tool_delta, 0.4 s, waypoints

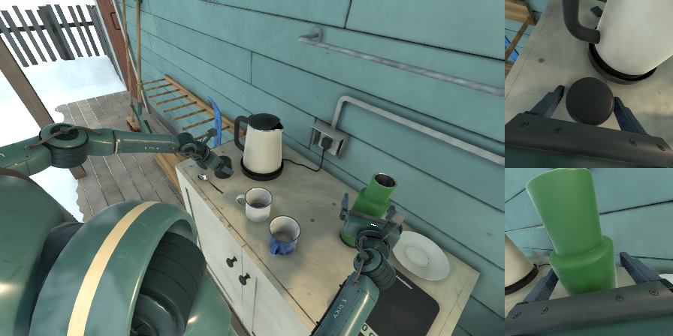R 332 481 404, 35 14 93, 94 0 -35, 110. L -100 588 681, 49 77 41, 63 1 -77, 88. Camera 625, 2 66 75, 100 -2 0

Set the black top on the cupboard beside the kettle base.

R505500428 L505500423
